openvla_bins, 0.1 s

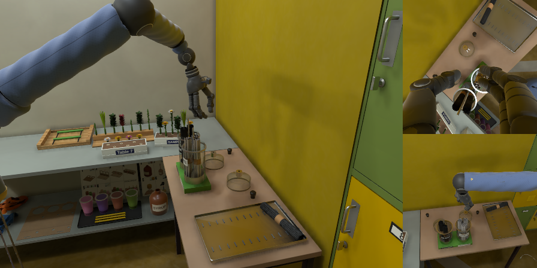R 22 -103 1374, 33 88 34, -61 47 -63, 38, tips 0 -31 176, 15 29 178, -15 30 178. Base. Camera 1603, -2 -92 -39

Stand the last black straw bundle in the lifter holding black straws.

138 131 120 133 151 134 64 128 128 128 128 128 128 128 128 128 128 128 128
